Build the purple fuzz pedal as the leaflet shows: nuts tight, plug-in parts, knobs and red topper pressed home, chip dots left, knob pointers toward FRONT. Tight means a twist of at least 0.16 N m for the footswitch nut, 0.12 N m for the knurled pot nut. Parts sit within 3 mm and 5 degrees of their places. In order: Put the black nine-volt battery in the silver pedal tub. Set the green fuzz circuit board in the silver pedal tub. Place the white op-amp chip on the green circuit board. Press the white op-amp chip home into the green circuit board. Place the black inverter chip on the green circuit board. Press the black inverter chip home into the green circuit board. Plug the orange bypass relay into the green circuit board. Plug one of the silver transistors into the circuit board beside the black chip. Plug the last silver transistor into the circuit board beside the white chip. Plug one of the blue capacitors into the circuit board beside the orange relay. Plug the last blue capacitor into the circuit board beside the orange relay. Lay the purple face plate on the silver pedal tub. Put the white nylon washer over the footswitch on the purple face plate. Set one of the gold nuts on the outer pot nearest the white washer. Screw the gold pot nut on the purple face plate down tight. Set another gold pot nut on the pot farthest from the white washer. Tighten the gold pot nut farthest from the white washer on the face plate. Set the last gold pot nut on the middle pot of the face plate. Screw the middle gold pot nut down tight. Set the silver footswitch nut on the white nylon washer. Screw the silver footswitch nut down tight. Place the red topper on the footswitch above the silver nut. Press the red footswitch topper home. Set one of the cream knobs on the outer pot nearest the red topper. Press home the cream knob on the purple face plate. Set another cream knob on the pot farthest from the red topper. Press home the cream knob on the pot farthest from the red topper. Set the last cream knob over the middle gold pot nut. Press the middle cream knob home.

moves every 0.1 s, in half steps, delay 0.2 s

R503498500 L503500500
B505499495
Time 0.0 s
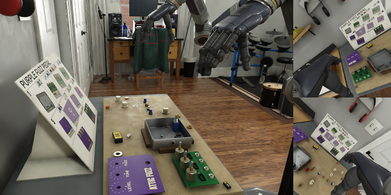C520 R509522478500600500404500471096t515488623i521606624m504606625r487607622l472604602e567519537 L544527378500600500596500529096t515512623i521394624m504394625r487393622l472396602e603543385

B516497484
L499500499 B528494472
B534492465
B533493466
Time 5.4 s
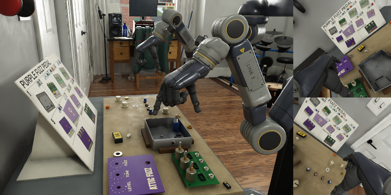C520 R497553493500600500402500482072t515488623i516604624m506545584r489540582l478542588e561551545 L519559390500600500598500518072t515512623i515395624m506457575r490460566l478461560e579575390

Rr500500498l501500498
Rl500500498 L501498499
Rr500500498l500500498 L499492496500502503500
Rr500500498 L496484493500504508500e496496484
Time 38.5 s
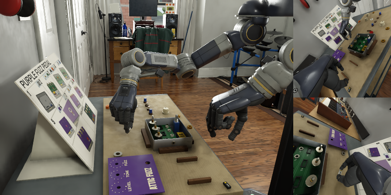C520 R484587419502600498474499403007t515531625i515561626m507545562r490542556l478542551e540552500 L546568374497600501597503475016t515474624i516431625m507457574r490460566l478461560e629556330

R542436515504482496500e489476514
R563446522506470494500e490480518
R576470529509462492500
R586492531510460490500
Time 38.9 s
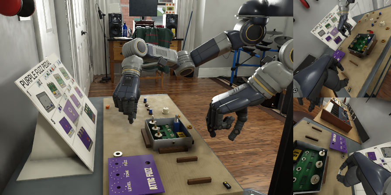C520 R489577421504600500481501402007t515531625i515561626m507545562r490542556l478542551e538549502 L546568374498600501597503475016t515474624i516431625m507457574r490460566l478461560e630556330

R589504531510460490500
R570524526509468492500
R538548516504482496500
R514554506
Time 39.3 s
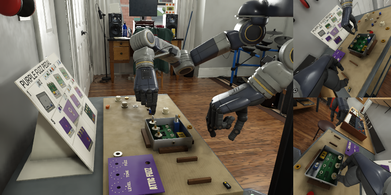C520 R507574427508599509510508401007t515531625i515561626m507545562r490542556l478542551e539550506 L546567374497600501597503475016t515474624i516431625m507457574r490460566l478461560e629556330

R504540501e508512503
R501524501
hold
hold
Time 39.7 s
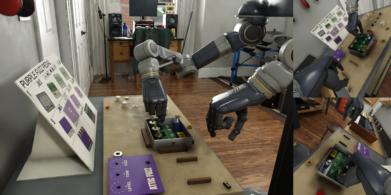C520 R512584429509599511518510402007t515531625i515561626m507545562r490542556l478542551e542555507 L546568374498600501597503475016t515474624i516431625m507457574r490460566l478461560e629556330

hold
R503506503
R503512506
R501514504
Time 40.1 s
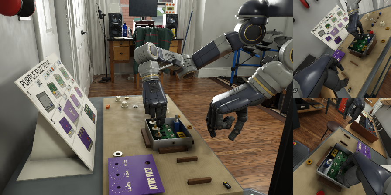C520 R512585429509599511518509402007t515531625i515561626m507545562r490542556l478542551e543555507 L546568374497600501597503475016t515474624i516431625m507457574r490460566l478461560e629556330

R501512501
R503508500
R501506501
R501504501
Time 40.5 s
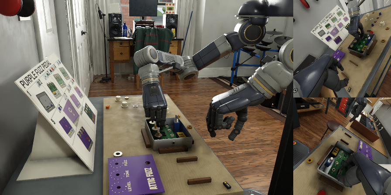C520 R512588430509599511518509402007t515531625i515561626m507545562r490542556l478542551e544556508 L546568374497600501597503475016t515474624i516431625m507457574r490460566l478461560e629556330

R503504503
R501504501
hold
R500502500
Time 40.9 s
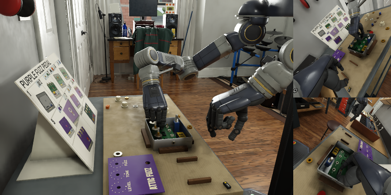C520 R512589430509599511518509402007t515531625i515561626m507545562r490543555l478542550e544557508 L546567374497600501597503475016t515474624i516431625m507457574r490460566l478461560e629556330

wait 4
R501504504
hold
R500502503500502497500
hold
R499504501t501512497i502488496
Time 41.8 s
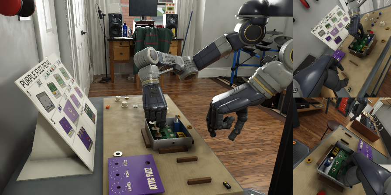C520 R511589430508599511518509402007t515531625i515561626m507545562r490543555l478542550e544557507 L546568374497600501597503475016t515474624i516431625m507457574r490460566l478461560e629556330

R500504500
R503502500
hold
R504502501
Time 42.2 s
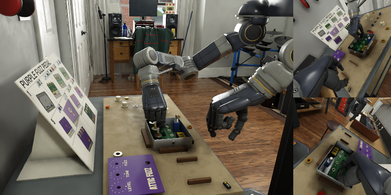C520 R511589429509599511518509402007t516531625i516560626m507545562r490543555l478542550e544557507 L546567374497600501597503475016t515474624i516431625m507457574r490460566l478461560e629556330

R506502503
R506502506
R503502506
R500502506
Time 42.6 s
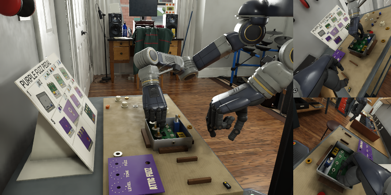C520 R512589429509599511518509402007t515530625i516560625m507545562r490543555l478542550e544557507 L546568374497600501597503475016t515474624i516431625m507457574r490460566l478461560e629556330

hold
R500502503500500500500
hold
R501502501
R501502501
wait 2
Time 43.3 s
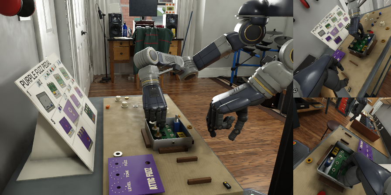C520 R512589430509599511518509402007t515530625i516560625m507545562r490543555l478542550e544557507 L546568374497600501597503475016t515474624i516431625m507457574r490460566l478461560e629556330

R501502501t500506498i501494498
R501502499t500501500i500499500
R501500499t500499500i500502500
Rt500498500i499503500
R501494501t500497500i499504500
R501490501t500497500i500504500
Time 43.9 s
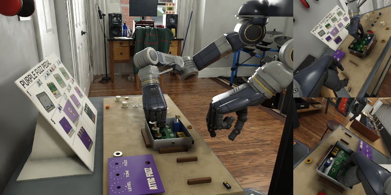C520 R512589429509599511518509402010t515528625i516561626m507545562r490543555l478542550e544557507 L546568374497600501597503475016t515474624i516431625m507457574r490460566l478461560e629556330

R503484503t500496500
R503482503501500501500i500501500
R501482504511500509500
R503484506522498517500
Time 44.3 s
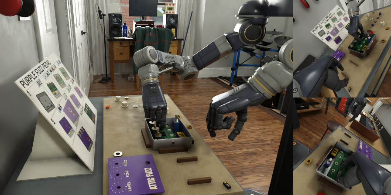C520 R512587429509599511518509402015t515526625i515565626m507545562r490543556l478542550e543556507 L546568374498600501597503475016t515474624i516431625m507457574r490460566l478461560e629556330

R503484509528498520500
R503484509529500522500
R504488510528500520500t500502500m500500502r500500503l500499501e479464487
R506490509525498520500m500499507r500499503l501498505
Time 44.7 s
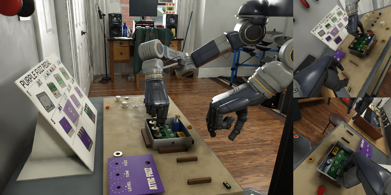C520 R511584431499597525517525405016t515524625i515565626m507545562r490543556l478542550e540552505 L546568374497600501597503475016t515474624i516431625m507457574r490460566l478461560e629556330

R503492506515498513500t500503499m500499505r500498507l500498504
Rm499499507r500499504l501498505
Rm499500505r500500504l501499504
Rm500500505r500500502l501500504
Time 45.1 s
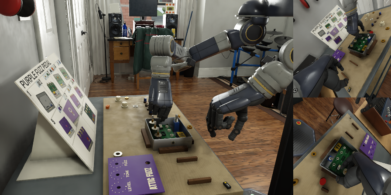C520 R511581433486590542513543411014t515526625i515565626m507544567r490541560l478540554e537546503 L546568374497600501597503475016t515474624i516431625m507457574r490460566l478461560e629556330

Rt500501500r500500502l500500502
Rm500500502r500500502l500500501
R503500503l500500501
R503502503r500499501
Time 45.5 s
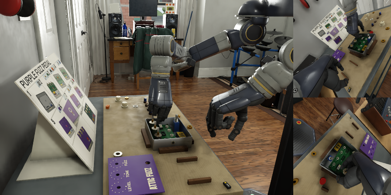C520 R511581433486590542513543411012t516528624i515565626m507544573r490541564l479539559e537546503 L546568374497600501597503475016t515474624i516431625m507457574r490460566l478461560e629556330

hold
hold
hold
R501504501
R501510501501500499500
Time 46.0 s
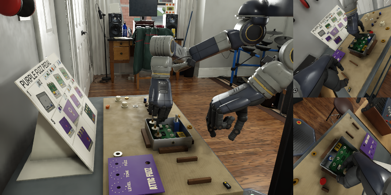C520 R511582433486590542513543411011t516528624i515565626m506543574r490540566l479539560e537546503 L546568374497600501597503475016t515474624i516431625m507457574r490460566l478461560e629556330

R501512501
R501510501
R501506501
R501504501
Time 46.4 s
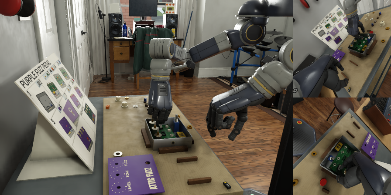C520 R511584433487590542513544411011t516528624i515565626m506543574r490540566l479539560e537546503 L546568374497600501597503475016t515474624i516431625m507457574r490460566l478461560e629556330

R501506501
R501506501
R501508501
R501512504
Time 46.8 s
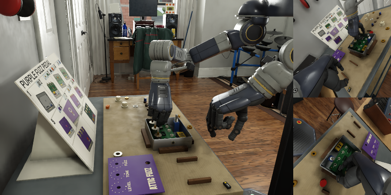C520 R511585433486590542513544411011t516528624i515564625m506543574r490540566l479539560e537547503 L546568374497600501597503475016t515474624i516431625m507457574r490460566l478461560e629556330

R501514504i499503500
R501518507i499505501
R501520507t499500500i499507502
R501522507i499509502
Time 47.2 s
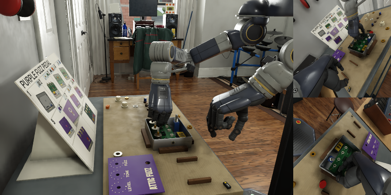C520 R511586432486590542513543411009t516528624i516560624m506544574r490540566l479539560e538548503 L546567374497600501597503475016t515474624i516431625m507457574r490460566l478461560e629556330

R500526508i499511503
R501530510i498512503
Rt500502500i498514503r500501501
R500528511i498515503
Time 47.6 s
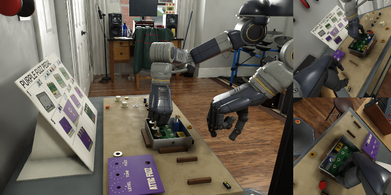C520 R511587432486590541513543411010t515526624i516559623m506544574r490540565l479539560e538548503 L547567374497600501597503475016t515474624i516431625m507457574r490460566l478461560e629556330

R500518511t501503500i498517504
R500504511i498518504
R500494508t501503500i498519503
R501486507i497518503
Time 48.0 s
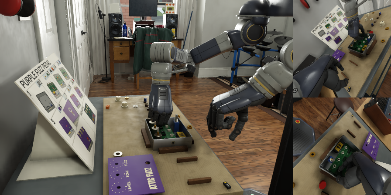C520 R511586432486590542513543411010t515528624i516560624m506544574r490540566l479539560e538548503 L546568374497600501597503475016t515474624i516431625m507457574r490460566l478461560e629556330

R503482503t500499500i497516502
R503484500
Ri500500499
Ri501489498
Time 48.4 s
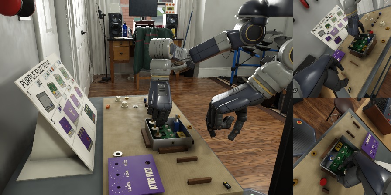C520 R511583433487590542513544411017t515529624i513578627m506544574r490541566l479539560e537547503 L546568374498600501597503475016t515474624i516431625m507457574r490460566l478461560e629556330

Ri502488498
hold
R501494504i500496500 L501498501499504501500i500501500
R503476506499502501500 L503498494500518500500t500495499i500503499m500500499
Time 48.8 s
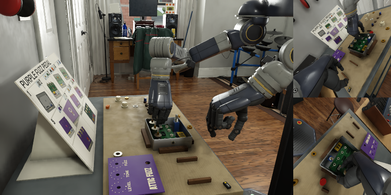C520 R511583433486590542513544411013t515528624i515568625m506544574r490541566l479539560e537547502 L546567374497600501597503475016t515474624i516431625m507457574r490460566l478461560e629556330

R504454513497508500500 L504500484501536499500t500499500i500501500m500499500
R511438534490522498500e498486533 L506500475501556499500t500495499i500503499
R516434560484536498500 L506500469500570500500t501491498i501509498m500500497r500499498l501500498
R522448582479548498500 L506504466499576499500t500502501i500500501m499500500r500500501l501500500
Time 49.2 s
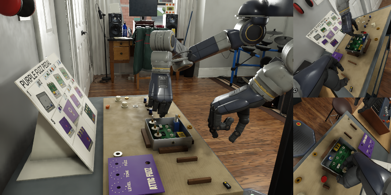C520 R512576435489590541509542410012t515528624i515566626m506544574r490541566l479539560e537545503 L547568371498600502590502457013t515472624i516433625m507456574r490460566l478461560e631555330

R526468595476556498500 L506512469500576497500i499496501m500500501r500500501
R528484601473560501500 L505536473500568497500i499495501m500500502e469488491
R530492599473562504500 L503558477500554500500e477500500
R533496599474562508500 L503568486499534501500
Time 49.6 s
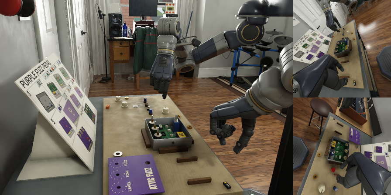C520 R517566452502596527474526407012t515528624i515566626m506544574r490541566l479539560e543550520 L548570364501600503554502416013t515472625i516434625m506456574r490460566l479461560e628552327

R533498597477560511500 L503566494499516501500
R529500587481554513500e609558528 L503552497499506499500
R525502574486546511500 L503534500
R516508551490530507500 L501516501
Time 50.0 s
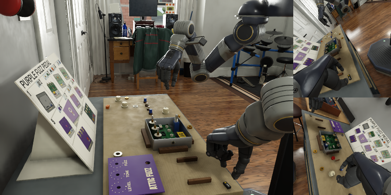C520 R524566473503600505433506426012t515528624i515566626m506544574r490541566l479539560e566566534 L548584361502600502533502406014t515473625i515433625m506456574r490460566l479461560e625555329

R510510530496518504500 L500504500499500501500
R505508514
R504504504500502500500
hold
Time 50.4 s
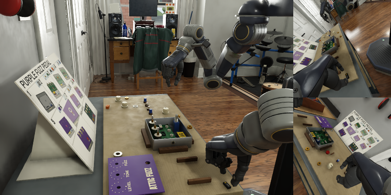C520 R526567482497600498418497442012t515528624i515566626m506544574r490541566l479539560e583575534 L548588361502600502533501406014t515473625i515433625m506456574r490460566l479461560e626556330

hold
L503504503
L503510503
L504516501
